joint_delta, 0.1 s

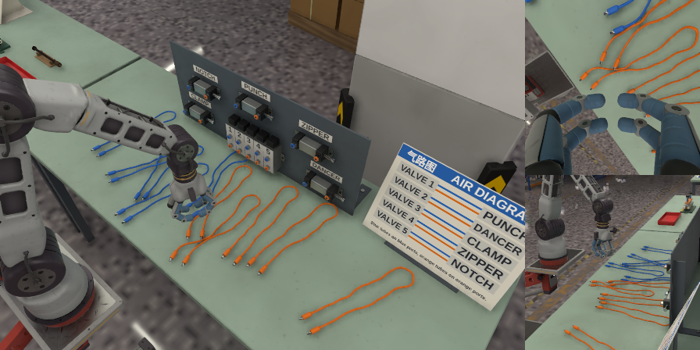R joints 18 10 126 -6 44 12, 659 -137 174, -4 -6 -100, 90 -43 -1, 15, tips 18 -16 130, 18 14 130, -18 14 130, -18 -14 130. Torso joints 402. Base. Camera 278 -740 1089, 50 45 -74, 65 -76 -2

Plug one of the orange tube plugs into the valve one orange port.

R454522509499482659501t500501500i500501501m500501501r500499501
